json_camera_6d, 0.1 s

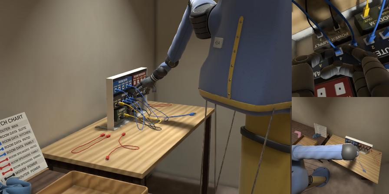R -68 -14 2501, -66 60 45, -65 -15 -75, 0, tips 0 -29 171, 15 12 178, -15 -25 119. Base. Camera 1573, 0 -97 -23
{"arm": {"position": [-0.068, -0.014, 2.501], "rotation": [0.383, 0.786, -0.485, -0.646, -0.147, -0.749], "gripper": 0.000, "thumb": [0.000, -0.029, 0.171], "index": [0.015, 0.012, 0.178], "middle": [-0.015, -0.025, 0.119]}, "base": [0.000, 0.000, 0.000]}

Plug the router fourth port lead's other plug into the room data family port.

{"arm": {"position": [-0.023, -0.018, 2.479], "rotation": [0.383, 0.787, -0.484, -0.645, -0.148, -0.750], "gripper": 0.000, "thumb": [0.000, -0.027, 0.167], "index": [0.015, 0.012, 0.178], "middle": [-0.015, -0.025, 0.119]}, "base": [0.000, 0.000, 0.000]}
